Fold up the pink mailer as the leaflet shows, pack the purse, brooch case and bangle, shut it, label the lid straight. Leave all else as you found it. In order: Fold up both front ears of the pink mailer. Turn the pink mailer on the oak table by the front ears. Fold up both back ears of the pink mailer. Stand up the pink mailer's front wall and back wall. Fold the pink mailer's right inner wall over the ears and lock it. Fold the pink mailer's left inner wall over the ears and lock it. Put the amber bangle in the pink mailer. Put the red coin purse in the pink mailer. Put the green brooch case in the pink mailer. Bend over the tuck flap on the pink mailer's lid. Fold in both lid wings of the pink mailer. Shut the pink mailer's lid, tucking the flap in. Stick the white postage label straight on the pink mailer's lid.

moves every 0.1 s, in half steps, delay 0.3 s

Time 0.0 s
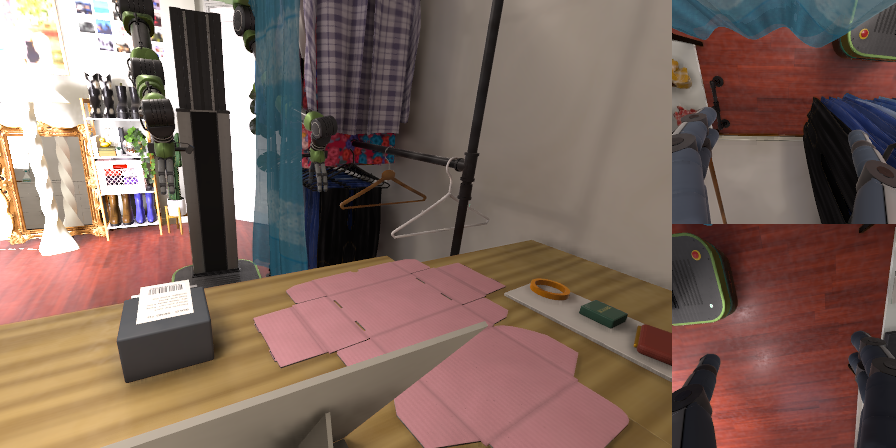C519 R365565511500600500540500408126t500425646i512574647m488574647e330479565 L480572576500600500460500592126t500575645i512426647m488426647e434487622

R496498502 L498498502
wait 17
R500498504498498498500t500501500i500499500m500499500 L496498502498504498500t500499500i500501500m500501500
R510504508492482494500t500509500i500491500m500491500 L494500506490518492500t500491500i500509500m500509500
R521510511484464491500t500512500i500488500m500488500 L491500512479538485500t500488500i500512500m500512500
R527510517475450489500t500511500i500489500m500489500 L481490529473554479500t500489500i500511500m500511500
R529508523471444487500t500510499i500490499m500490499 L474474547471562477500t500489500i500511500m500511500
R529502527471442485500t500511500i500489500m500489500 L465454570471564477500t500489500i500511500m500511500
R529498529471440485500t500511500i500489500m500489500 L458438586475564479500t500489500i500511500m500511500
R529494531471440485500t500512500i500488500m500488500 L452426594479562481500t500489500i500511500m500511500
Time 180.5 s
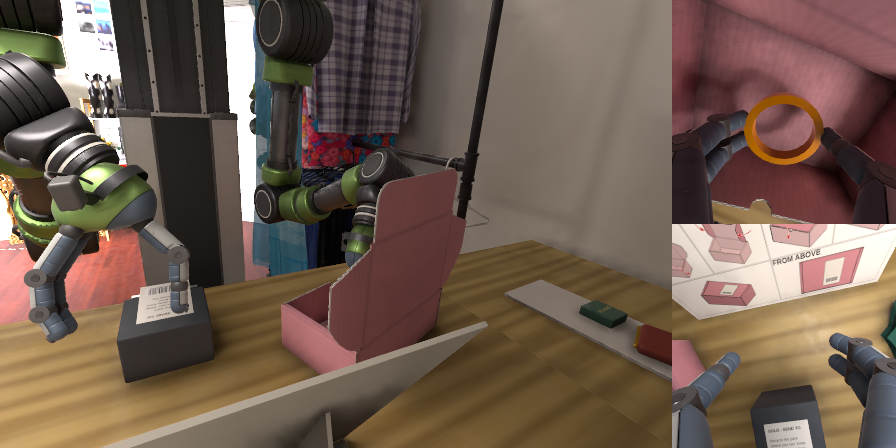C519 R448555323520592467407507463089t500446646i512553647m488553647e379559388 L515586376500600500455500411068t500544645i512458646m488459646e466558450

L498512502
L498508502t500493500i500507500m500507500
Lt500498500i500502500m500502500
Lt500501500i500499500m500499500
Lt500502500i500498500m500498500
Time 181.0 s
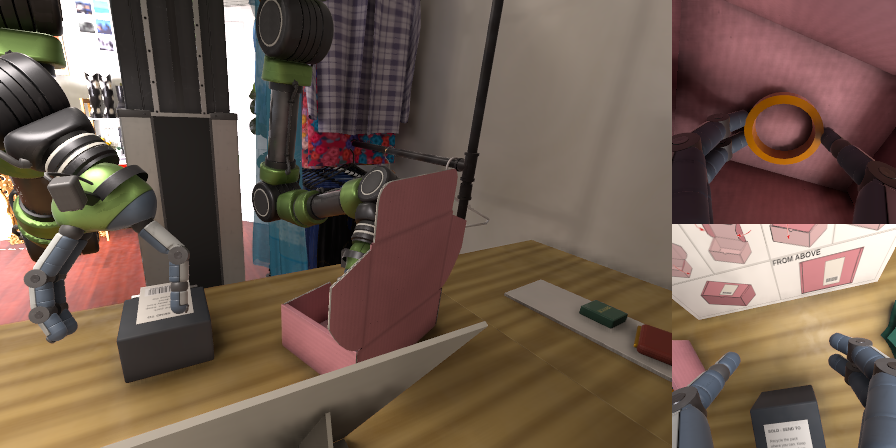C519 R448555323520592467407507463089t500446646i512553647m488553647e379559388 L515592376500600500455500411068t500544645i512458646m488459646e465557451

Lt500503500i500496500m500496500
Lt500504500i500495500m500495500
Lt500507500i500490500m500489500
Lt500505500i500489500m500488500
Li500490500m500489500
Li500493500m500492500
hold
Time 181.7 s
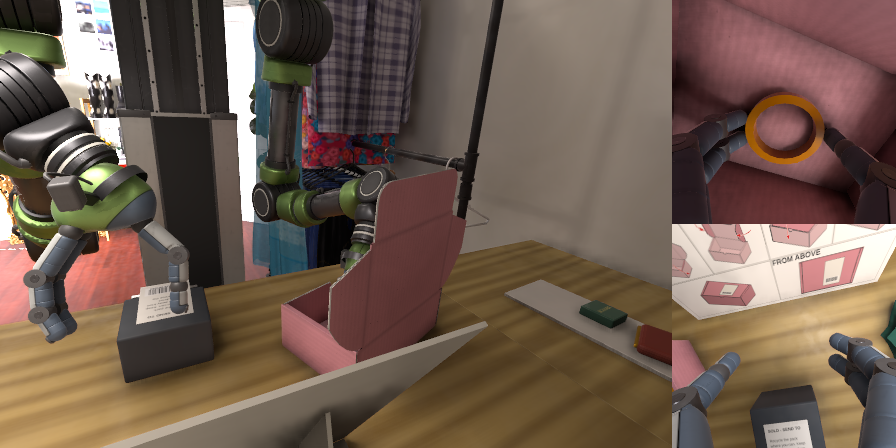C519 R448555323520592467407507463089t500446646i512553647m488553647e379559388 L515592376500600500455500411078t500550645i512454646m488455646e465557451

Lm500498500
Li500498500
Li500499500m500503500
Lm500505500
Li500501500
Lm500504500
hold
Li500502500
Lm500503501
hold
L498494502i500503501
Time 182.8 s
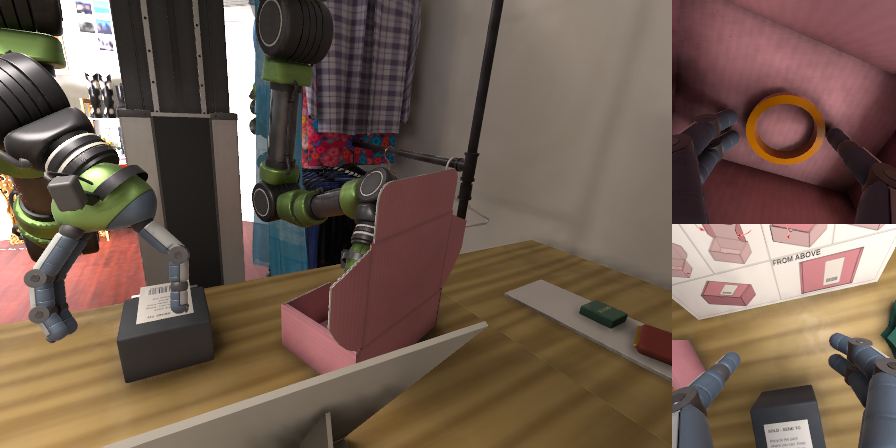C519 R448555323520592467407507463089t500446646i512553647m488553647e379559388 L515592376500600500455500411088t500552645i512447646m488448646e465557451

L498468502i500502500
L496436504i500501500
L494408506m500499500
L492398508
L488394511
L491400518500498500500t500501500i500498500m500498499
L510426548496488498500
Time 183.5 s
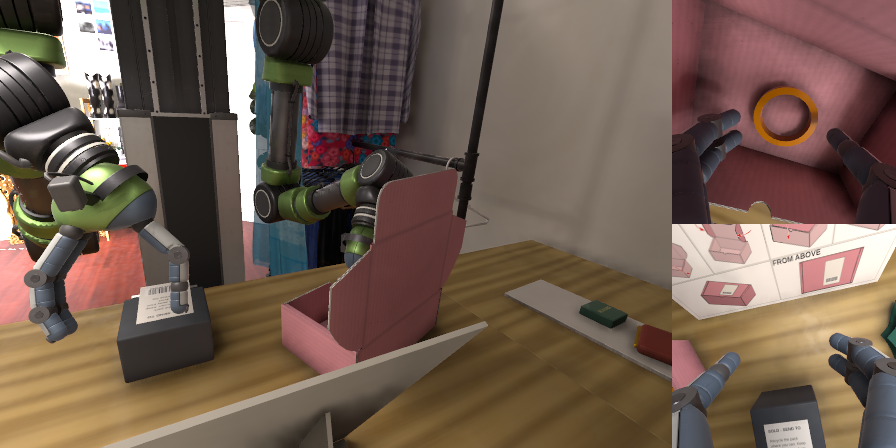C519 R448555323520592467407507463089t500446646i512553647m488553647e379559388 L515583376500600500455500411086t500552645i512449647m488450647e466557450

L536456578490476496500m500499500
L559480603486466497500
L571492613484460497500
L581496610484456495500
L589498606484454495500
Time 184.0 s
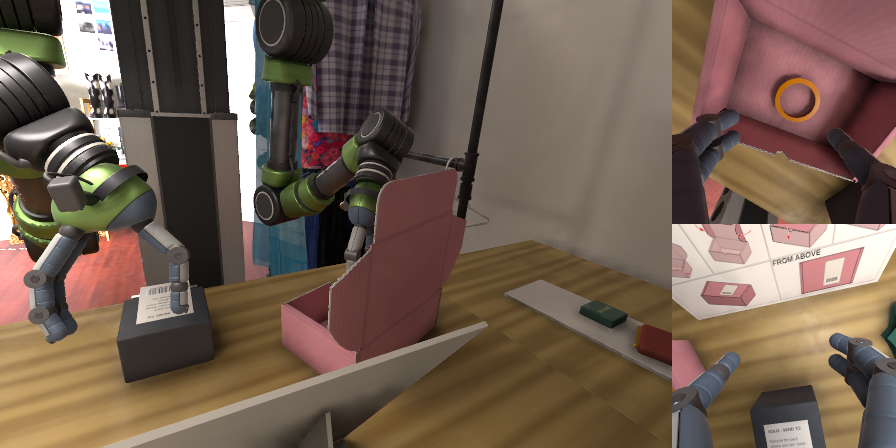C519 R448555323520592467407507463089t500446646i512553647m488553647e379559388 L517568384501600496461497408088t500553645i512448647m488448646e467558447

L597496600484452495500
L604496593484452497500
L612496583484450497500
L617496575484450497500
L623494563484450499500
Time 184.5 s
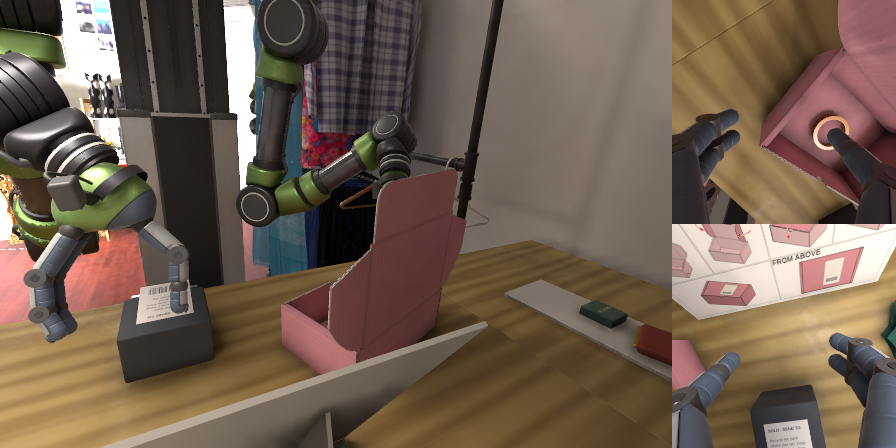C519 R448555323520592467407507463089t500446646i512553647m488553647e379559388 L533567404506599486490486401088t500553645i512447647m488448647e458557443

L628494550484450499500
L632494534484452499500
L635494520484452501500
L634492506486454501500
L636492492486456501500
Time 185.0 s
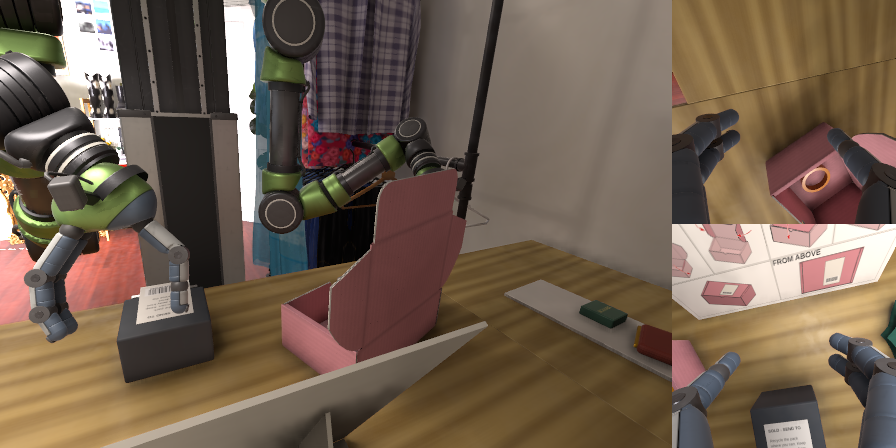C519 R448555323520592467407507463089t500446646i512553647m488553647e379559388 L557566417513597477522475406088t500553645i512447647m488448647e470559438

L633492478488458503500
L633494468490460502500
L630494456492464502500
L626496446492466504500
L621496436494470504500
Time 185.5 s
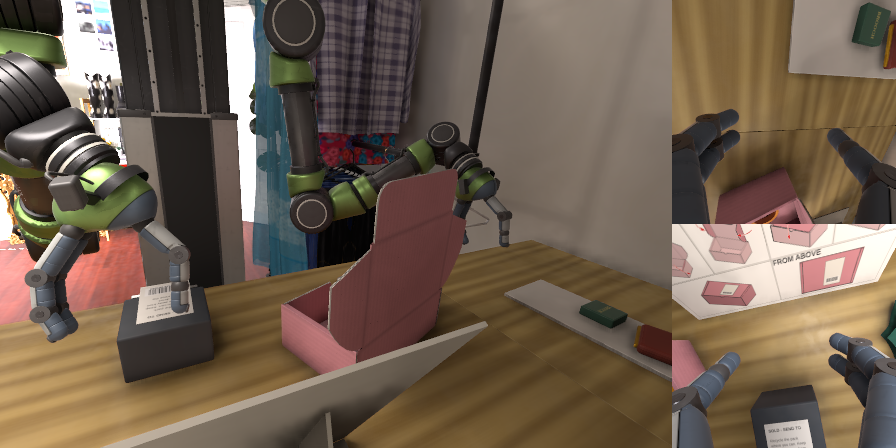C519 R448555323520592467407507463089t500446646i512553647m488553647e379559388 L584565417518595473550467419088t500553645i512447647m488448647e487558440

L619498431496472504500
L615500423498474504500
L610502417500476506500
L606504411502480506500
L604506407506482508500
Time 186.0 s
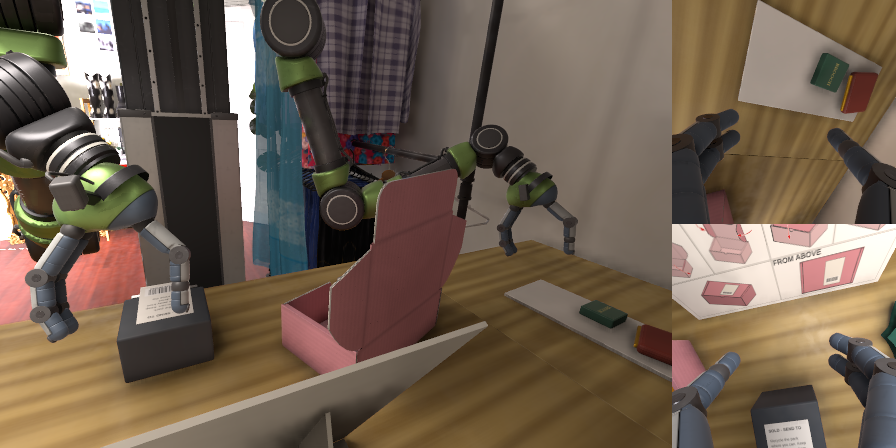C519 R448555323520592467407507463089t500446646i512553647m488553647e379559388 L609565407520594473567467433088t500553645i512447647m488448647e505554438

L600510403510486508500
L595514398514490509500
L589522394520496509500
L583532394529502511500
L568546405540512510500
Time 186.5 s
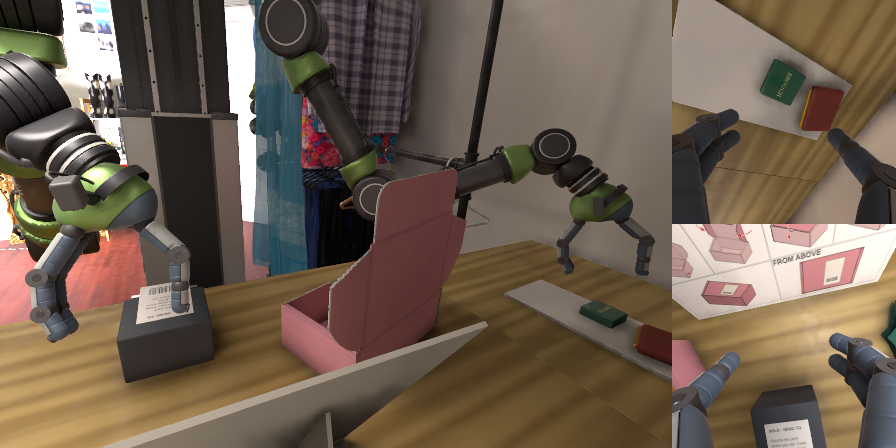C519 R448555323520592467407507463089t500446646i512553647m488553647e379559388 L630567391518596479577473442088t500553645i512447647m488448647e524546430

L551554422550520510500
L526544447542520506500
hold
L497508488512508501500
hold
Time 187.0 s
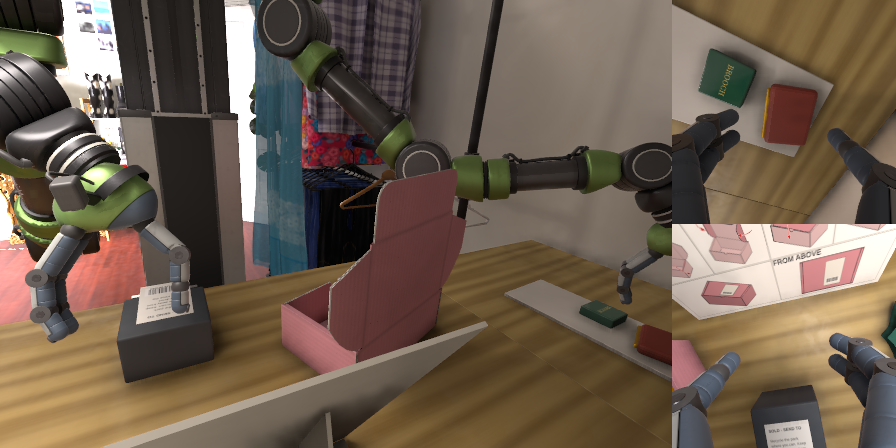C519 R448555323520592467407507463089t500446646i512553647m488553647e379559388 L646575373509600501575494435088t500553645i512447647m488448647e544526415

hold
hold
hold
hold
hold
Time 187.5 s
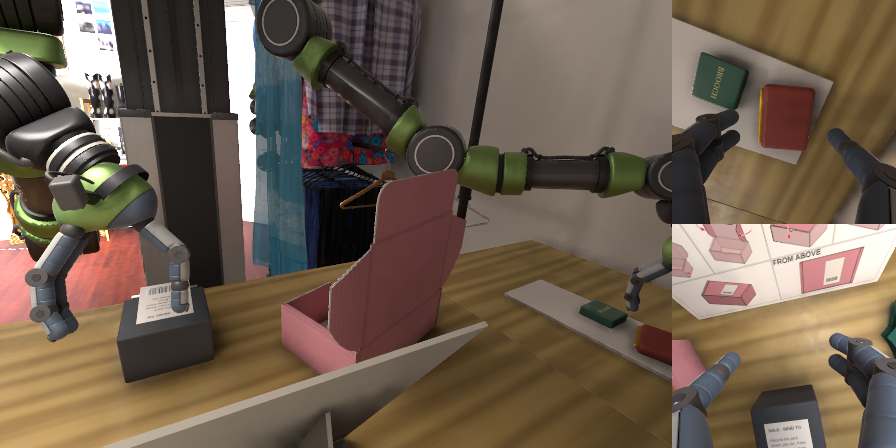C519 R448555324520592467407507463089t500446646i512553647m488553647e379559388 L646577371508599509572500431088t500553645i512447647m488448647e548519410

hold
hold
L498496500
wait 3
L496514500i500501500
L496534498
L494550496
L496554496
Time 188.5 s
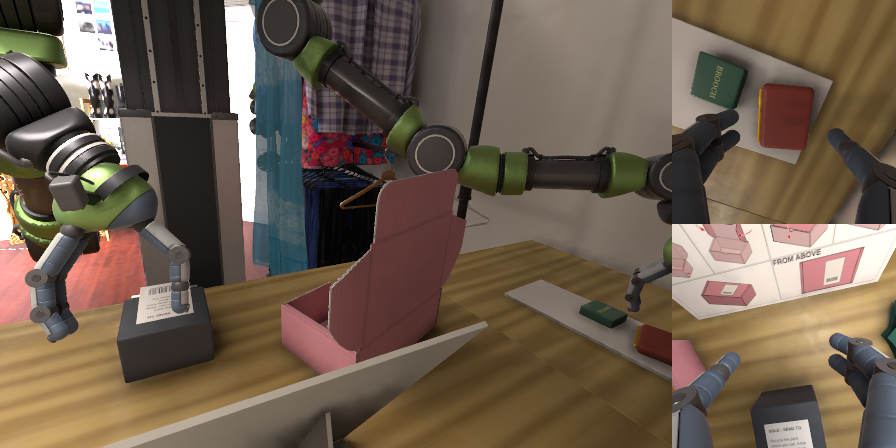C519 R448555323520592467407507463089t500446646i512553647m488553647e379559388 L646577371508599509572500431088t500553645i512447647m488448647e548519410

L496546498t500496500i500503500m500503500
L496538500t500498500i500501500m500502500
L496530502t500496500i500503500m500502500
L496526502t500501500i500500501
L496518502t500501500i500500501
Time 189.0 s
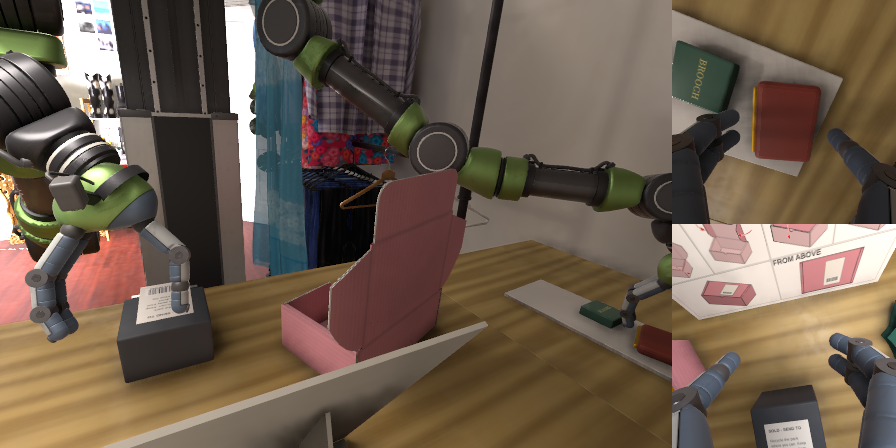C519 R448555323520592467407507463089t500446646i512553647m488553647e379559388 L646586370508599509572501431087t500553645i512449647m488448647e549517410

Li500499500
hold
Lt500496500i500502499m500504500
Lt500488500i500511500m500512500
Lt500488500i500512500m500512500
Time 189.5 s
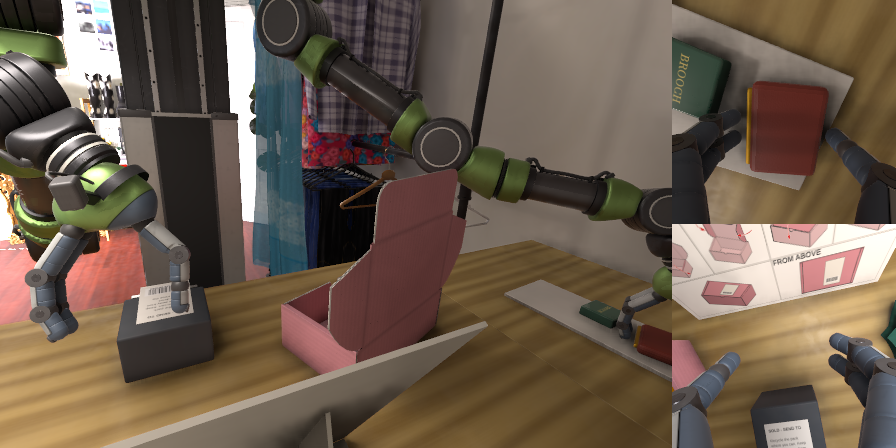C519 R448555323520592467407507463089t500446646i512553647m488553647e379559388 L646591370508599509572501431085t500551645i512449647m488449647e550516409

L498500500t500490500i500512500m500513500
Lt500495500i500505500m500512500
Lt500499500i500501500m500506501
Lt500496499i500503499m500503500
Lt500492499i500506499m500506500
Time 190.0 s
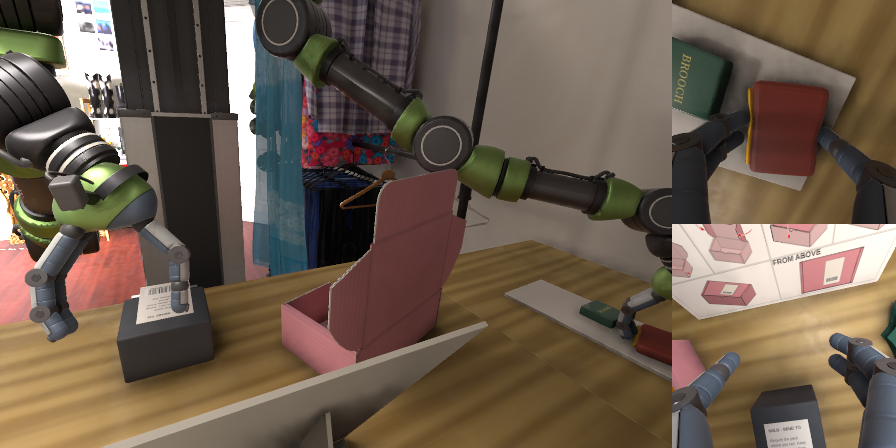C519 R448555323520592467407507463089t500446646i512553647m488553647e379559388 L646591370507599509572501431067t500541646i512459647m488453646e551515409

hold
Li500506500m500507500
Lt500494499i500506500m500508500
Li500506500
Lm500508500
Li500506500m500508500
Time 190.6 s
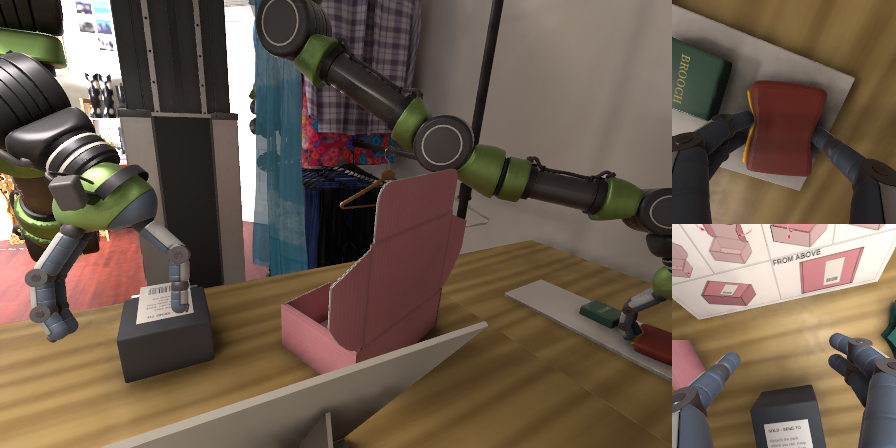C519 R448555323520592467407507463089t500446646i512553647m488553647e379559388 L646591370507599509572501431057t500534645i512463646m488456646e551515409

Lt500497500
Li500504499m500506500
Lt500498500
Lt500499500m500505500
Li500502500m500504500
Lt500500501
hold
Lt500499500
Li500503500
L496498500
L496486500
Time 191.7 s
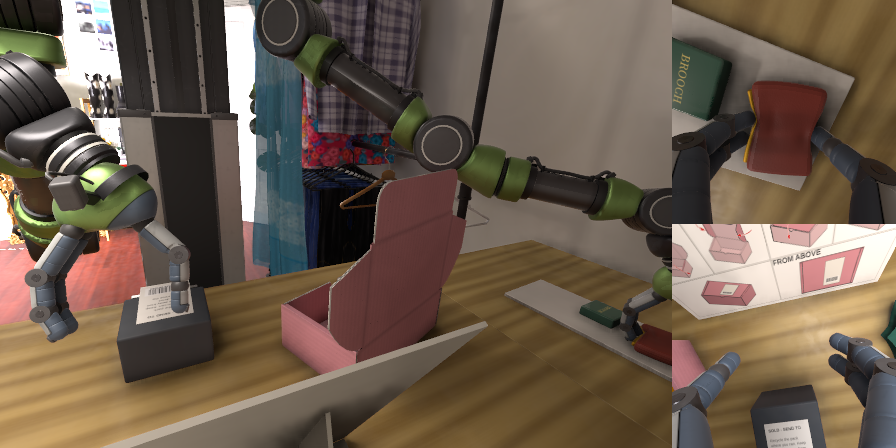C519 R448555323520592467407507463089t500446646i512553647m488553647e379559388 L646591370508599509572501431057t500535646i512464647m488457646e551515409

L494472502t500497500i500504500
L494458502
L492450502t500498500i500503500
L490448504
L490448502
L490450502
